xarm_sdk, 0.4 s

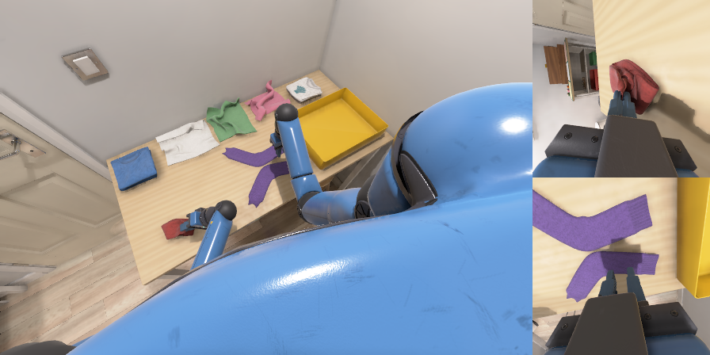R 502 -301 111, 0 0 -100, 0 -100 0, 22. L 389 184 47, 24 79 -56, -16 -54 -83, 4. Base. Camera 87 -27 851, 40 -19 -89, -43 -90 0
right.set_servo_cartesian([502.0, -300.8, 110.9, -179.8, -0.1, 0.0])
right.set_gripper_position(198)
left.set_servo_cartesian([388.8, 184.3, 47.3, -124.2, -0.1, -16.8])
left.set_gripper_position(35)
base.move(0.0, 0.0, 0.0)

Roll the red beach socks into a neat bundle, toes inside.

left.set_servo_cartesian([387.8, 181.7, 55.8, -124.2, -0.1, -16.9])
left.set_gripper_position(54)
base.move(0.0, -0.2, 0.0)
